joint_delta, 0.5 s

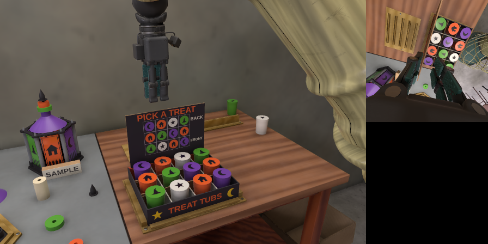R joints 142 -14 -59 110 43 -66 69, 570 -547 1072, -1 0 -100, -65 76 0, 30. Torso joints 536. Base. Camera 288 124 1302, 27 -87 -40, -96 -29 -1

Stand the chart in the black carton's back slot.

R575551585500400558586500 B500500500
